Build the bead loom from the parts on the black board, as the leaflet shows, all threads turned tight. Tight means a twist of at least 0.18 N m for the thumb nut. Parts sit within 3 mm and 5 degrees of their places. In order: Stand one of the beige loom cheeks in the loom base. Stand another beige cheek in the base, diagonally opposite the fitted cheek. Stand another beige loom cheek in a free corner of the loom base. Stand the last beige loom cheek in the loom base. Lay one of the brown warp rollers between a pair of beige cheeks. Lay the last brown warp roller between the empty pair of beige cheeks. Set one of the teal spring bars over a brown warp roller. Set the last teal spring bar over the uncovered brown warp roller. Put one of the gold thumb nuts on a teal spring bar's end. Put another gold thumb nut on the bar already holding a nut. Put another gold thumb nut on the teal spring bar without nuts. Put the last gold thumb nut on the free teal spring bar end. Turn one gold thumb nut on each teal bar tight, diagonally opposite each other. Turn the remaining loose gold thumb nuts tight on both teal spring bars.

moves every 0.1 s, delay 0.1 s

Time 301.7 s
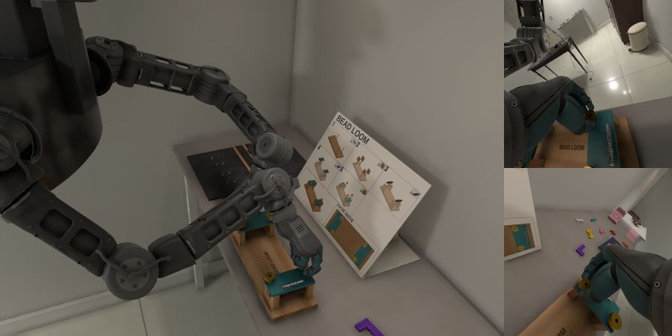C534 R532692429501600500568499427023t514524625i524562626m506561625r490543556e441657394 L493690468500600500573500568023t514474624i524436625m507436625r490458556e469630557

Rt501492499i500512499m500513500r500498505 L500500501t501508500i500491500m500489500r500501505
Rt501494499m500510500r500499505 Lt501505500m500492500
Rt501499500i500506500m500506500r500499505 Li500495500r500500507
Rr500499505 Lr500501505
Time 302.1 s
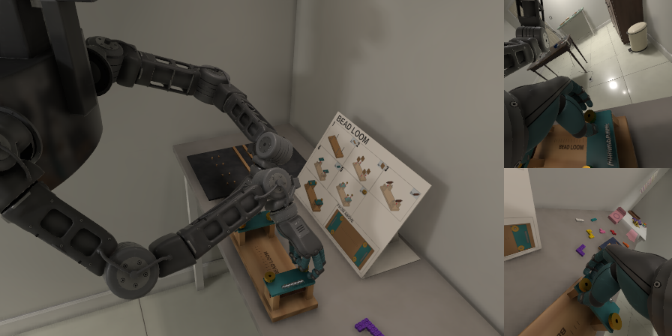C534 R532692429500600500568500427040t515518624i524573625m506573625r490541560e441657394 L493690468500600500573500568038t515480624i524428625m507427625r490459560e469630558

Rr500499505 Lr500501504
R500500500500498500500 L500500500500499500500
R500500500500493500500 L500500500500493500500r500500502
R499500500500485500500 L500500500500485500500r500500501e495497513
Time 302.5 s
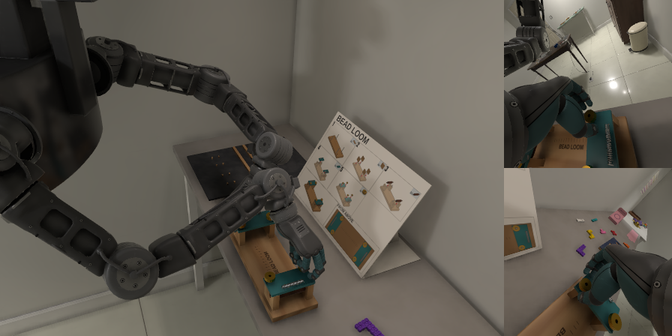C534 R532692429500600500570500428038t515520625i524574626m506573625r490540566e441657394 L493690468500600500572500569039t515480624i524427625m507426625r490460565e468630558

R499500501500470500500e491501470 L500501500500470499500
R499501500500457500500 L500500500500457499500
R499501499500453500500 L499501500500453500500
R499501500500454500500 L500500500499455500500
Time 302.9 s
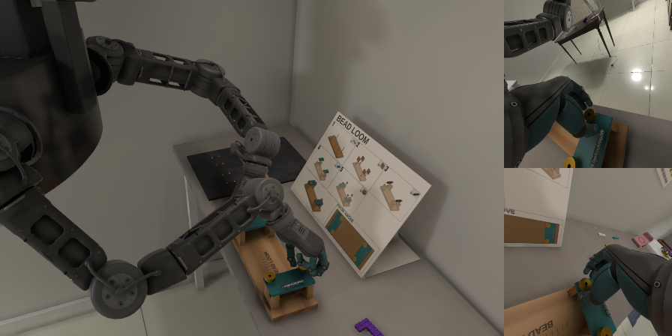C534 R531692429500600499597500475038t515520625i524574626m506573625r490540566e436657379 L493690468500600501524499597039t515480624i524427625m507426625r490460566e462629569

R500499501500455500500 L500500500499456500500e481508520
R500499500500456500500 L500499499500456500500e476526512
R500499500500455501500 L499500498500455500500e471541503
R500500499501453501500 L500500499500453499500e474541496
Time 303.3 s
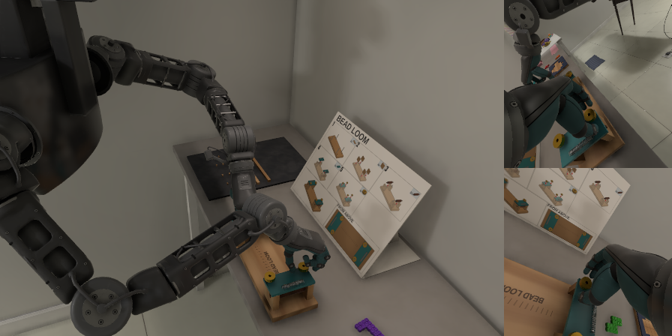C534 R531692429500600499595500530038t515520625i524574626m506573625r490540566e435654371 L493690468500600500470500595039t515480624i524427625m507426625r490460566e456633575

R501499499501452500500 L501500501500451499500
R501499499501452500500 L502500501501451499500
R501499501500451500500 L502500500501451499500
R501499500500450500500 L502500499501450499500
